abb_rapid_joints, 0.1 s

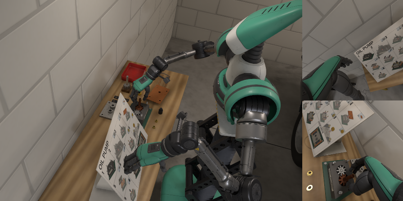R joints 33 48 -48 117 44 -64 19, 442 -110 110, 0 0 -100, 83 56 0, 32, tips 15 23 124, 24 70 126, 6 70 125, -10 40 66, -22 39 60. L joints 2 57 41 118 66 -101 4, 373 465 342, 0 0 -100, -100 0 0, 96, tips 15 12 123, 21 -106 124, 4 -106 125, -13 -107 122, -28 -104 102. Torso joints 369. Base. Camera 390 1023 1132, 0 -74 -67, -99 -9 11
T_ROB_R: MoveAbsJ [32.6,47.9,-47.6,116.8,43.7,-63.6,19.3], vmax, fine, tool0;
T_ROB_R: g_MoveTo 32.3;
T_ROB_R: Set_thumb [15.2,22.9,124.1];
T_ROB_R: Set_index [23.6,70.1,125.6];
T_ROB_R: Set_middle [6.2,70.4,125.2];
T_ROB_R: Set_ring [-9.9,39.9,66.2];
T_ROB_R: Set_little [-21.5,39.2,59.7];
T_ROB_L: MoveAbsJ [1.8,56.7,41.1,117.7,66.2,-101.3,3.9], vmax, fine, tool0;
T_ROB_L: g_MoveTo 96.0;
T_ROB_L: Set_thumb [15.0,12.0,123.1];
T_ROB_L: Set_index [21.1,-105.6,124.2];
T_ROB_L: Set_middle [4.0,-106.2,125.3];
T_ROB_L: Set_ring [-12.6,-106.9,121.5];
T_ROB_L: Set_little [-28.1,-104.4,102.2];
Set_torso [369.2];
Set_base [0.0,0.0,0.0];

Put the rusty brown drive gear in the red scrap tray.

T_ROB_R: MoveAbsJ [32.4,47.9,-47.6,116.7,43.5,-63.3,19.3], vmax, fine, tool0;
T_ROB_R: g_MoveTo 32.1;
T_ROB_R: Set_thumb [15.3,23.3,124.1];
T_ROB_R: Set_index [23.6,69.1,125.6];
T_ROB_R: Set_middle [6.0,69.9,125.3];
T_ROB_R: Set_ring [-10.0,39.8,66.2];
T_ROB_R: Set_little [-21.1,39.2,60.0];
